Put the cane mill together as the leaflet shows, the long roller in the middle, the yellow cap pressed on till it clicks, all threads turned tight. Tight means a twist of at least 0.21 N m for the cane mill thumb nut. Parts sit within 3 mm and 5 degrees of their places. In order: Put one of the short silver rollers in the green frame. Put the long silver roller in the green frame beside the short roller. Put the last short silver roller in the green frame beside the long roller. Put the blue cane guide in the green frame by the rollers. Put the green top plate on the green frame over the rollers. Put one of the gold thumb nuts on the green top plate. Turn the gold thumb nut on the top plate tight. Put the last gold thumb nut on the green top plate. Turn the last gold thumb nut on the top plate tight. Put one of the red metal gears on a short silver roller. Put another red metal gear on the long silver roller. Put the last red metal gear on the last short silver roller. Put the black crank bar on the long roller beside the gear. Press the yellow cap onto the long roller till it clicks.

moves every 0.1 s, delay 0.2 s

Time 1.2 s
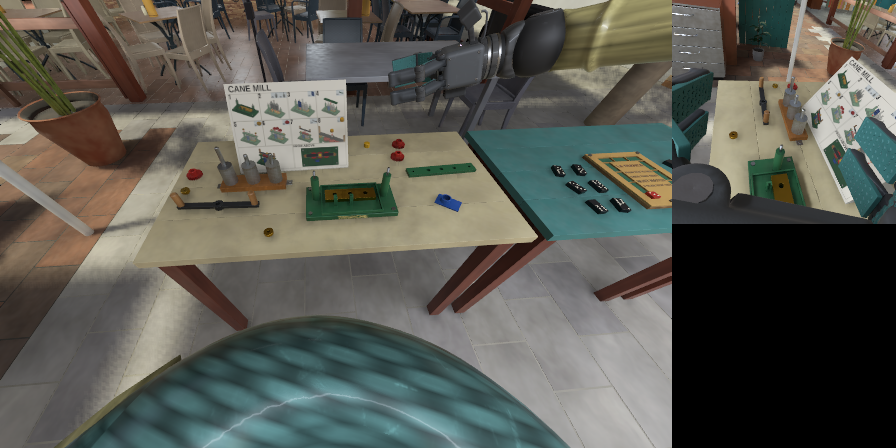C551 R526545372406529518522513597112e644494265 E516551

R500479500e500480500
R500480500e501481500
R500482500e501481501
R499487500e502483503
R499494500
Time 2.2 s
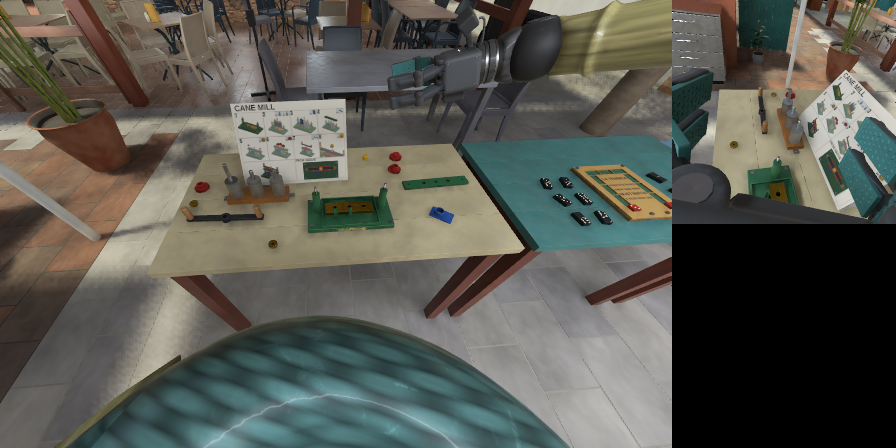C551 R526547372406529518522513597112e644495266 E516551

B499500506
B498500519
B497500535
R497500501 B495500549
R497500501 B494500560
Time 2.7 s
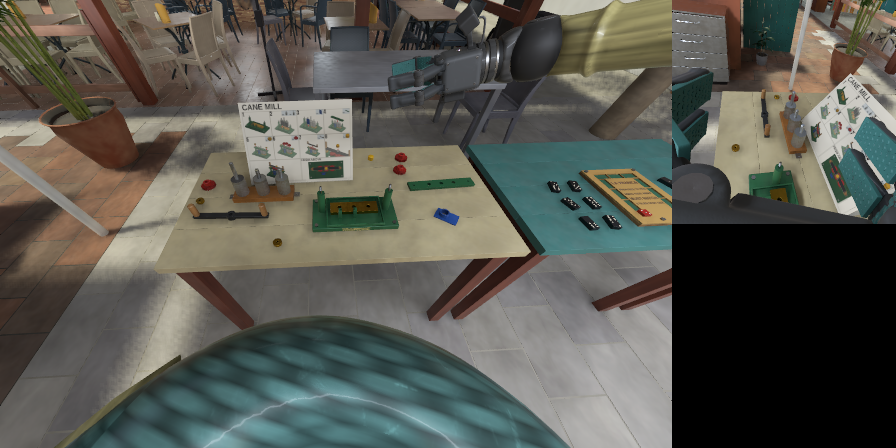C551 R526546372406529518522513597112e644495266 E516551

R497499500 B493500567
B493500571
B493500571
B494500565
B494500557
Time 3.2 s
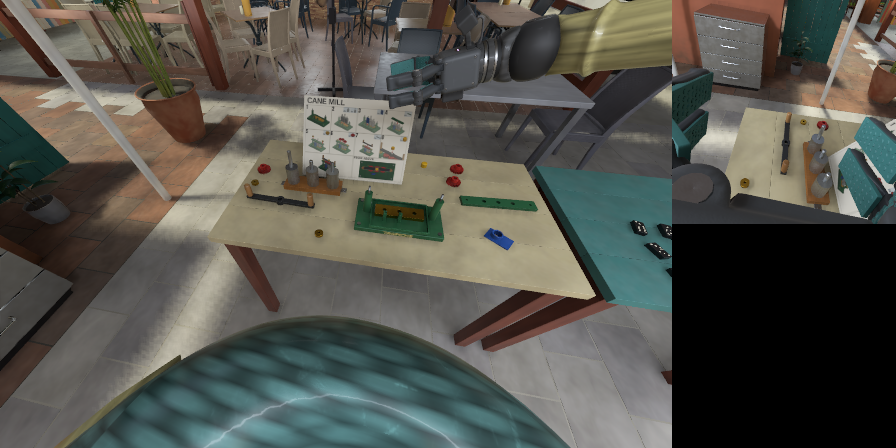C551 R526546372406529518522513597112e644494266 E516551

B495500545
R501500499 B497500530
B499500515
R502500499
R502499499
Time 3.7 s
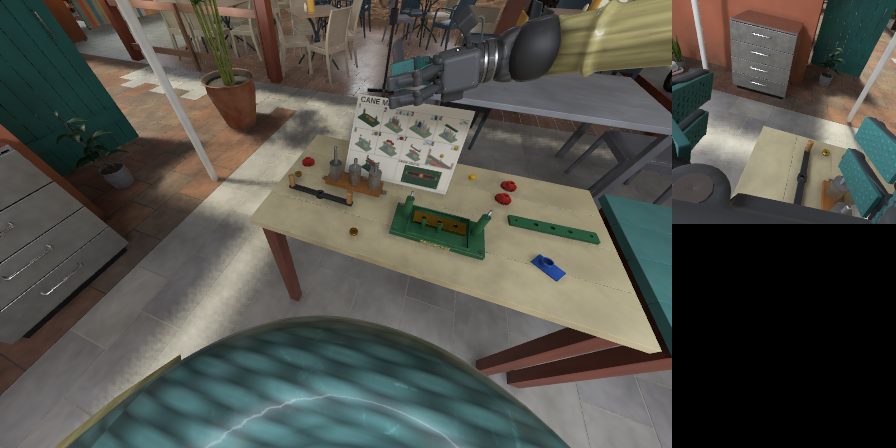C551 R526547372406529518522513597112e645495266 E516551

hold
hold
hold
hold
E499500
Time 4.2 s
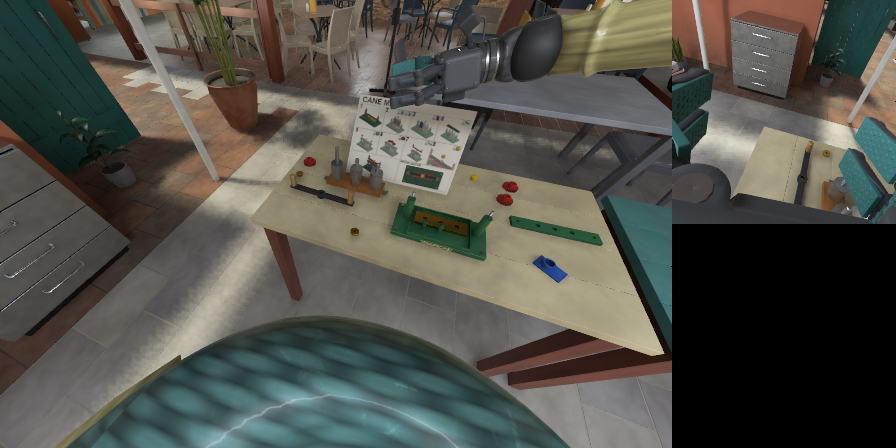C551 R526546371406529518522513597112e645495265 E516551

E486500
E459500
E426500
E402500
E396500
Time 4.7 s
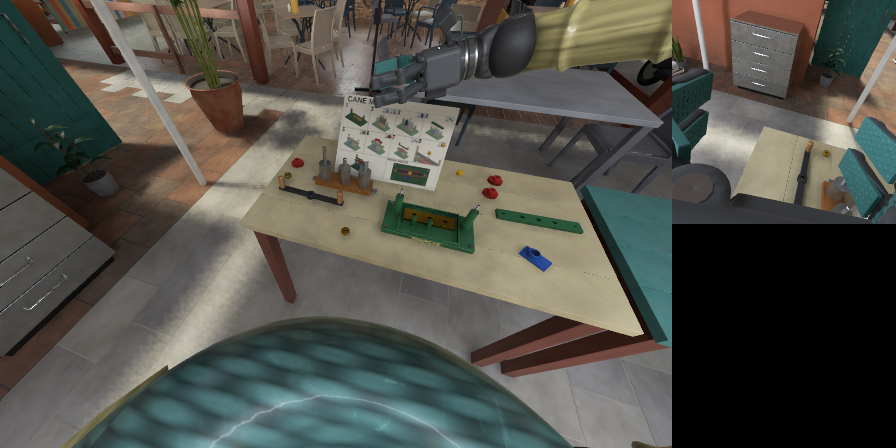C551 R506546374404529505509513599112e638495285 E508551

E412500
E443500
hold
hold
hold
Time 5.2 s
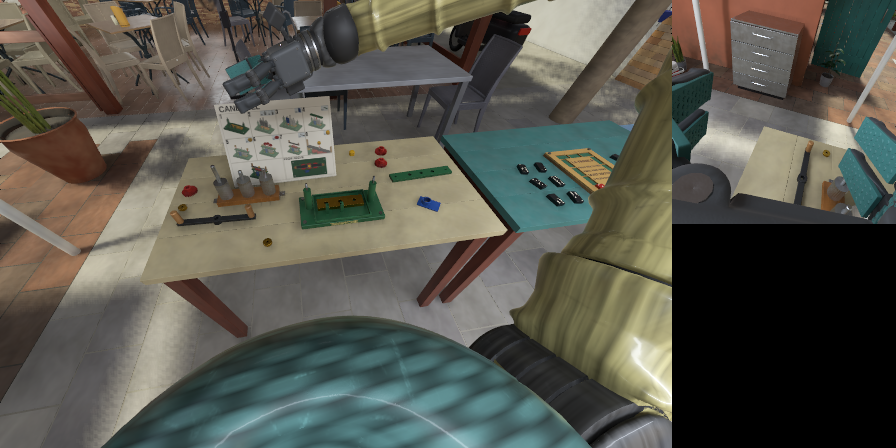C551 R446546364411529466468513594112e603495337 E484551

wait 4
R499500500
R497501501500501500500
R494502503500502501500
R491503505501503501500
R488504507501504501500e496507508
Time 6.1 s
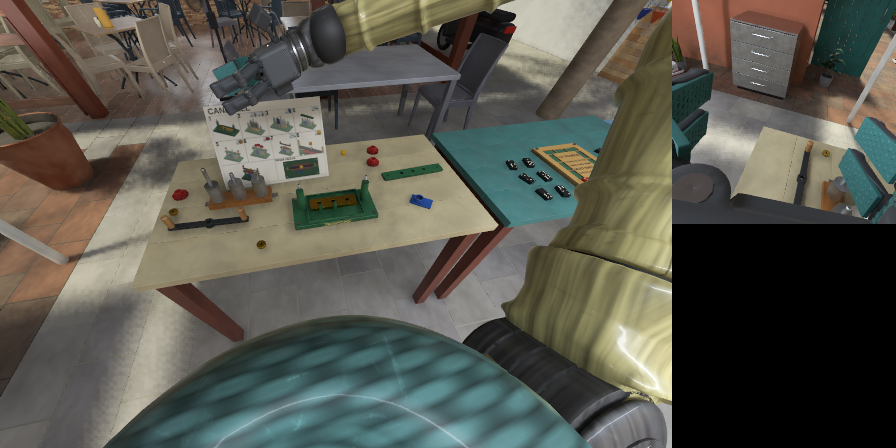C551 R444547364411529465468513594112e601495339 E483551

R486504508501505501500e496510510
R484506510501507502500
R482507511501508502500
R481509513501508502500
R479509514501509502500e493517517
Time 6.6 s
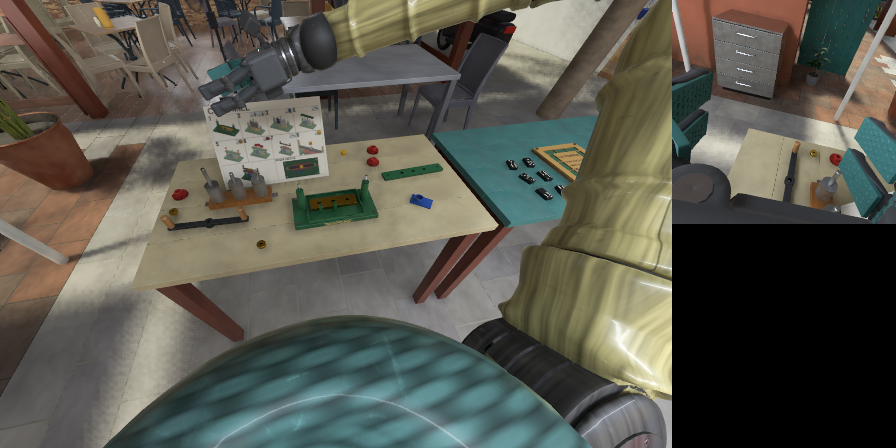C551 R435550369407527476478510597112e597500344 E483551

R479511516501511501500e493520518
R480512518501512501500
R480513518501512501500
R481514519501513501500
R482515520500514500500
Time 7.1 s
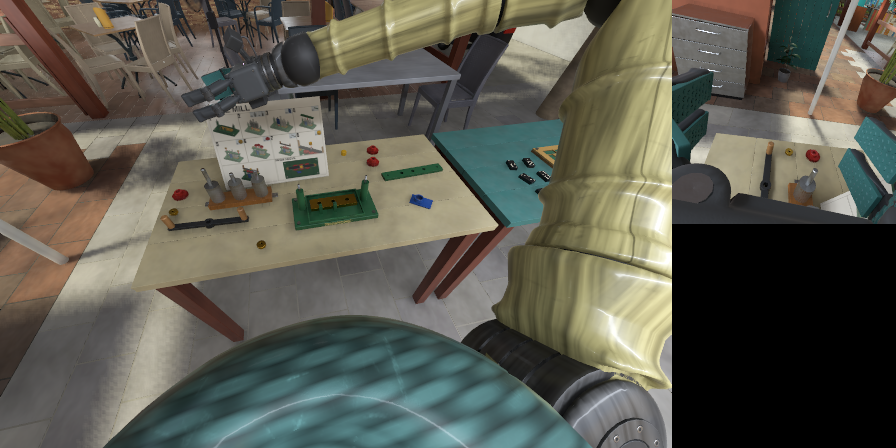C551 R425555377404525492494508599112e592509353 E483551

R484517520499514499500
R486518520499514499500
R489520520499515498500e492535519
R492522520499515497500e492535518
R495523519499515496500e491536517
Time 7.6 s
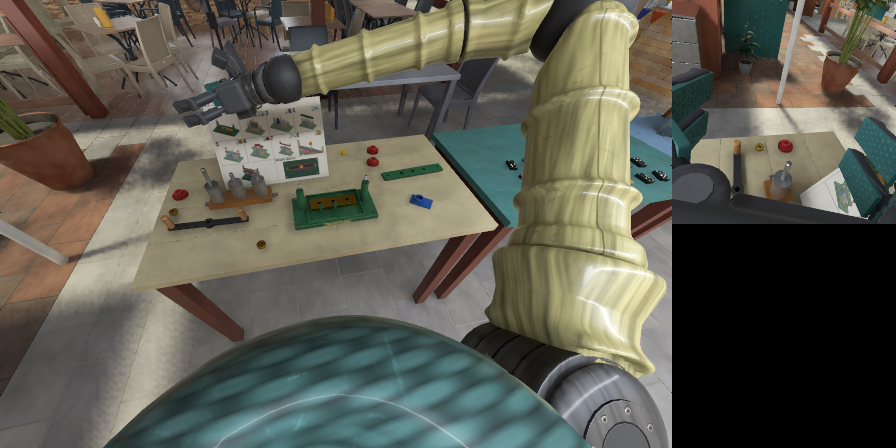C551 R417564388405527516519509598112e587524363 E483551

R497524518498515495500e492537516
R500526517497514494500e492536514
R503527516497514493500e492537513
R506527513497514493500e492537512
R508527511496513493500e493535510
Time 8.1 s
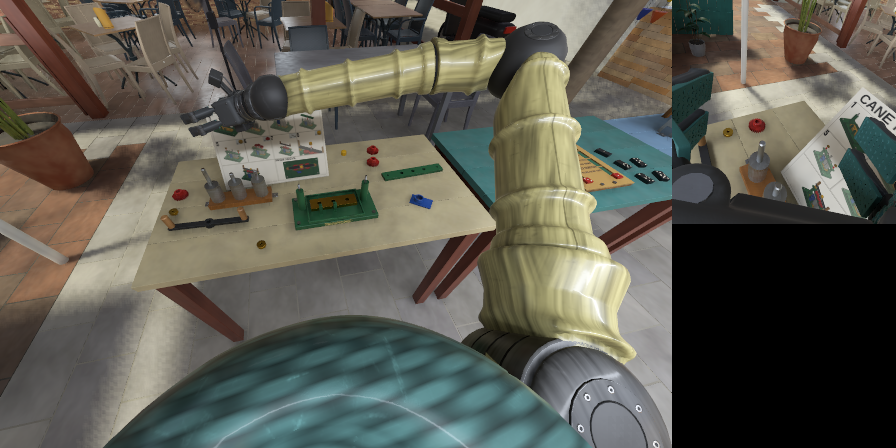C551 R415577398416537539545509589112e582542371 E483551

R509527510496512492500e493532508
R511527508495511492500e493534507
R512525506495510492500e493533506
R513524504495509491500e494530505
R513523503496509491500e493526504
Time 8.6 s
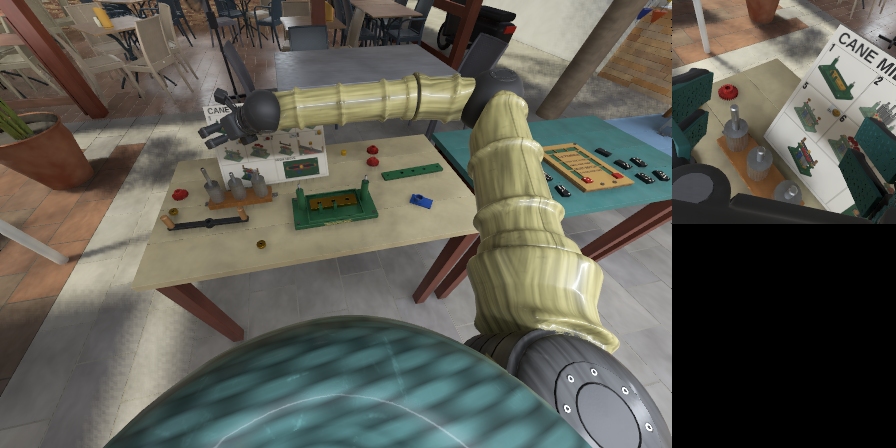C551 R421592404432552552565508576112e579560375 E483551

R513522502496508492500e495523502
R513520501496507493500e497521502
R513516500496506493500e497521502
R511513499496505494500e497516501
R509515498497504495500e498515501
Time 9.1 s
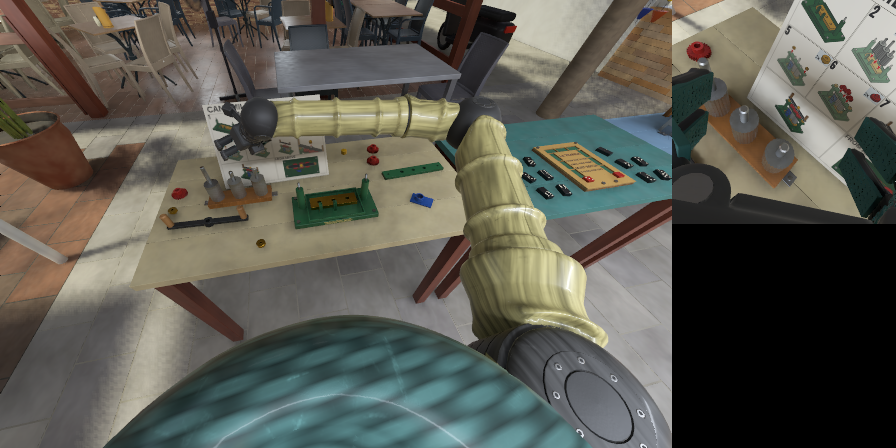C551 R428604405449565556576504565112e577573376 E483551

R508510500498503496500e499512500
R507506500498502496500e499510500
R504504499499502497500
R501505498
hold
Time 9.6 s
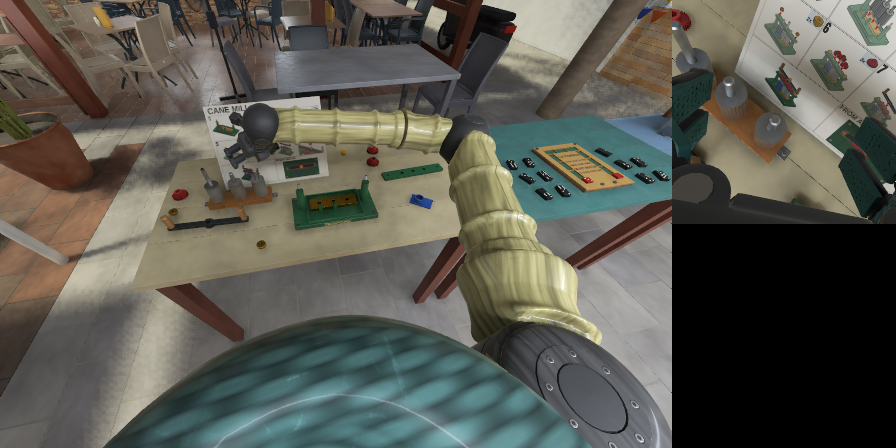C551 R433610405458572555579500561112e576580376 E483551

R500500500499500500500
hold
hold
hold
hold
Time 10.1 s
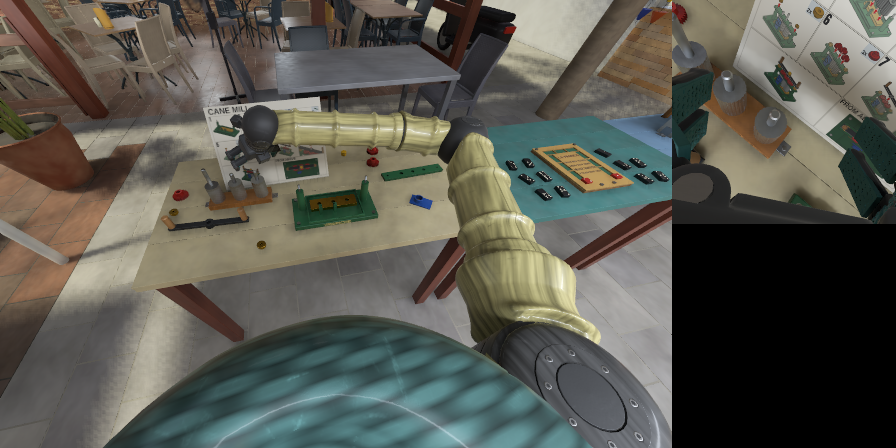C551 R433610405458573555580500560112e576580376 E483551

hold
R499499499
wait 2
R499501500500500500460
R497507503500500500460
R494514507501500500460
R491522511501500500460
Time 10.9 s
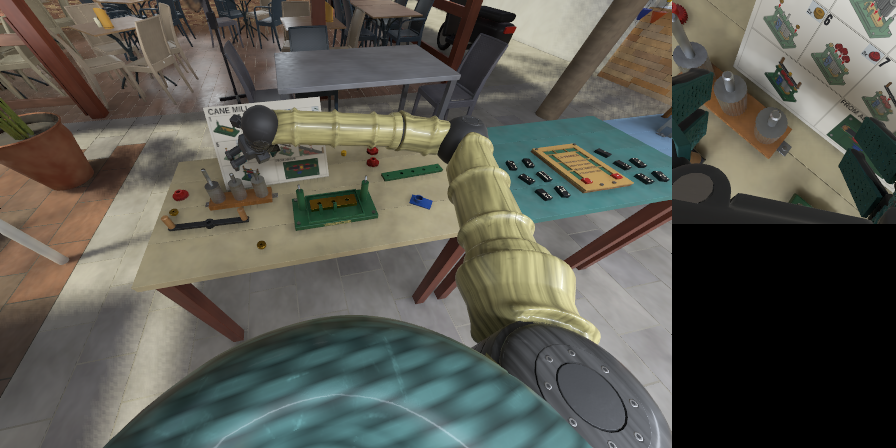C551 R433611405458573555580500560106e576580376 E483551

R489526512500500500460e490515501
R491526510500500500474e491517500
R493523508
R495519506
R496518504
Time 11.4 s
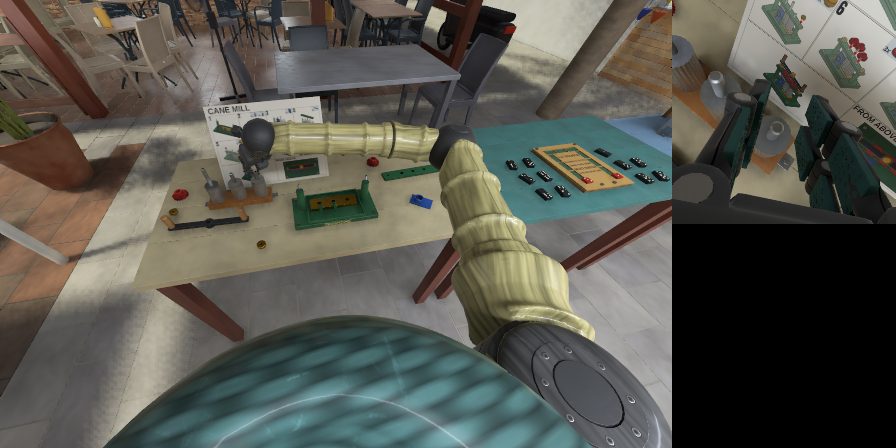C551 R428623410459573555580500560032e571587376 E483551

R497515503
R498511502
R500505501
hold
R500500500
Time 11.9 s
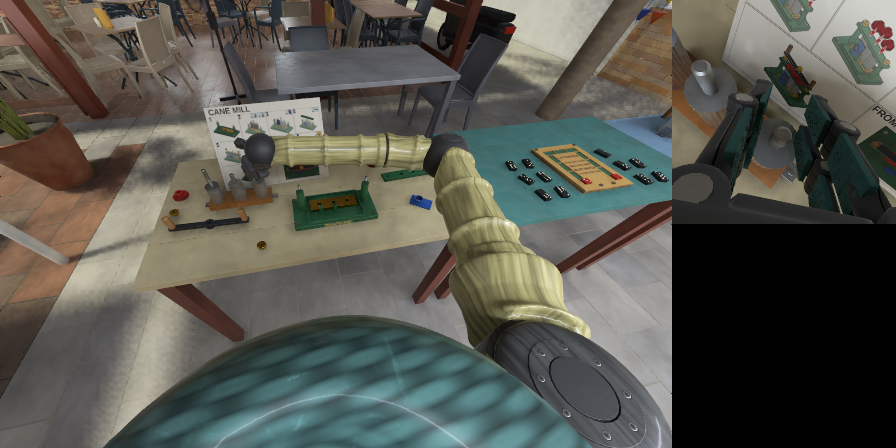C551 R426632412459572555580500560032e570591376 E483551

R499500500500500500468
hold
R500500499
hold
hold
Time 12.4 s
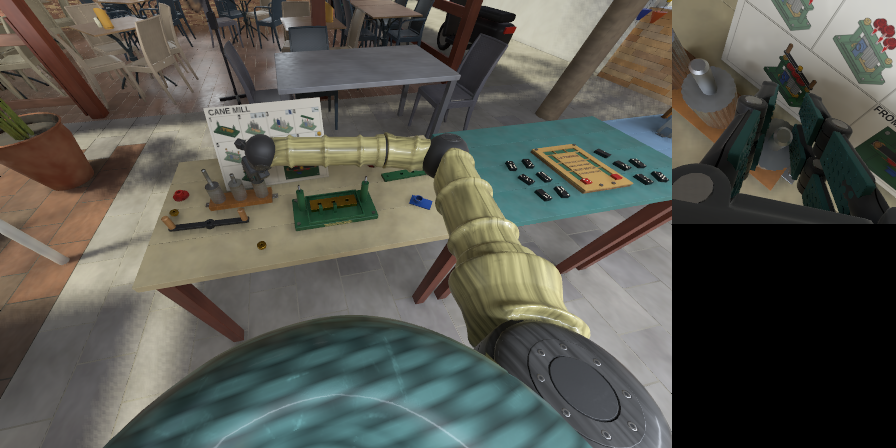C551 R426632412459572555580500560013e570591376 E483551

hold
R500490499
R500479499
R502461499500501500500
R505448496501502500500
R510443493501503500500e505473501
R517447489500503500500e512478499
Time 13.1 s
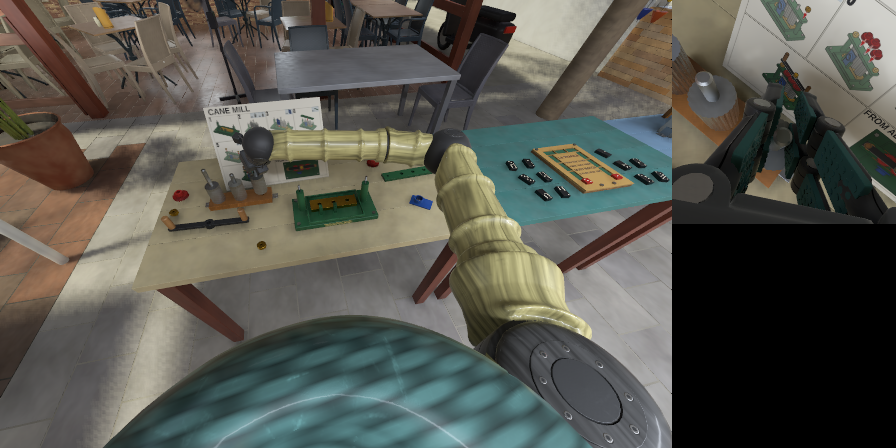C551 R427622412459573555580500559013e570583377 E483551

R528458481500503500500e522479497
R536468474500503500500e530485495
R542475470500503500500e534490492
R542477471500503500500
R545478474500504500500
